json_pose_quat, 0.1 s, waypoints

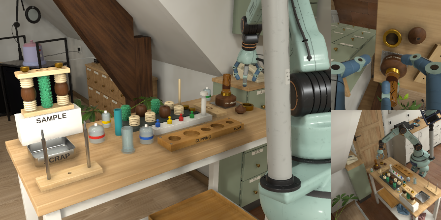R 470 -303 136, 17 -15 -97, 38 92 -8, 63, tips 0 -40 147, 34 20 146, -34 20 146. Base. Camera -491 788 482, 78 -53 -33, -56 -83 -1
{"arm": {"position": [0.470, -0.303, 0.136], "rotation": [0.099, 0.189, 0.975, -0.060], "gripper": 0.063, "thumb": [0.000, -0.040, 0.147], "index": [0.034, 0.020, 0.146], "middle": [-0.034, 0.020, 0.146]}, "base": [0.000, 0.000, 0.000]}

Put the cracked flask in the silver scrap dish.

{"arm": {"position": [0.480, -0.299, 0.153], "rotation": [0.121, 0.266, 0.954, -0.062], "gripper": 0.064, "thumb": [0.000, -0.040, 0.146], "index": [0.035, 0.020, 0.146], "middle": [-0.035, 0.020, 0.146]}}
